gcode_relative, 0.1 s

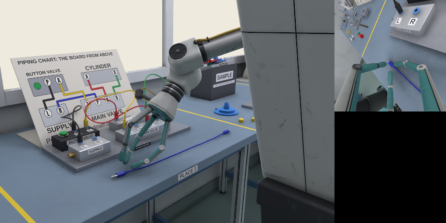R 533 -137 837, 0 71 -71, -1 -71 -71, 25, tips 0 -19 200, 16 10 199, -16 10 199. Base. Camera -70 268 1187, 71 -64 -29, -67 -75 1

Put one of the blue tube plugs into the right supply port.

G91 G1 X0.0 Y3.7 Z-3.6 A0.0 B0.0 C0.0 S25.4
